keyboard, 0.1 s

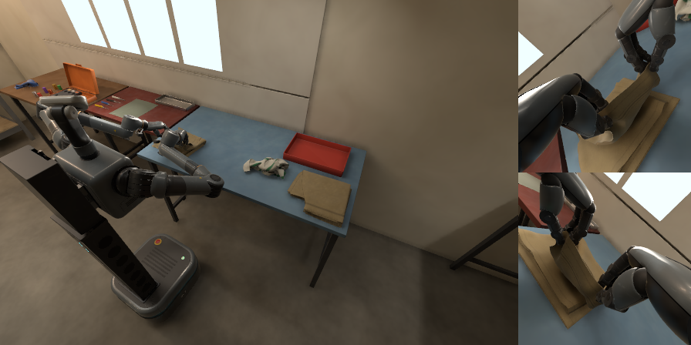R -456 854 1116, 1 96 30, 3 -30 96, 0, tips 17 38 123, 24 55 126, 6 52 126, -13 48 121. L -566 855 1180, 24 95 17, -78 30 -55, 0, tips 17 -41 122, 24 -56 124, 6 -54 125, -13 -48 121. Base. Camera 965, 1 70 71, 100 -1 0

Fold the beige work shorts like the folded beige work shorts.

R> a3 f8 s5 i1 L> a3 f9 s5 i1 l1
